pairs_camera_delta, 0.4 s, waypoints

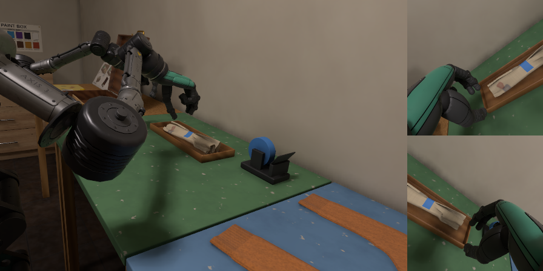R -61 -67 813, 12 89 43, 81 -34 48, 34, tips 15 22 124, 24 71 126, 6 71 125, -10 40 66, -21 39 60. L -204 -143 1009, 11 89 44, -81 34 -48, 34, tips 15 -22 125, 23 -71 126, 6 -71 125, -10 -40 66, -21 -39 60. Base. Camera 1120, 8 -95 -31

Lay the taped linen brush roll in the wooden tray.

R: position x=-6 y=-1 z=-6 rotation rx=-0.3 ry=+0.0 rz=-0.1 grip=-1 thumb thumb_x=+0 thumb_y=+0 thumb_z=+0 ring ring_x=+0 ring_y=+0 ring_z=+0 little little_x=+0 little_y=+0 little_z=+0 | L: position x=-6 y=-2 z=-5 rotation rx=+0.5 ry=+0.1 rz=+0.0 grip=-1 thumb thumb_x=+0 thumb_y=+0 thumb_z=+0 index index_x=+1 index_y=+0 index_z=-1 middle middle_x=+0 middle_y=+0 middle_z=+0 ring ring_x=+0 ring_y=+0 ring_z=+0 little little_x=+1 little_y=+0 little_z=+0
